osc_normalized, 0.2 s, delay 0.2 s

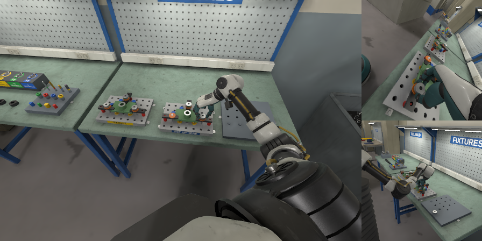R 453 -402 949, -1 0 -100, 61 80 -1, 24, tips 14 28 124, 24 67 126, 6 66 125, -10 40 63, -21 39 57. Base. Head -30 50. Camera 59 -44 1535, 56 -32 -77, -50 -87 0

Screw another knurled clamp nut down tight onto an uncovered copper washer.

[0.005, 0.001, -0.001, 0.010, -0.006, -0.534, 0.81, 0.000, 0.000, 0.000, 0.000, 0.000, 0.000, 0.000, 0.000, 0.000, 0.000, 0.000, -0.016, -0.003, -0.001, -0.010, 0.000, 0.000, 0.000, 0.000, 0.000]
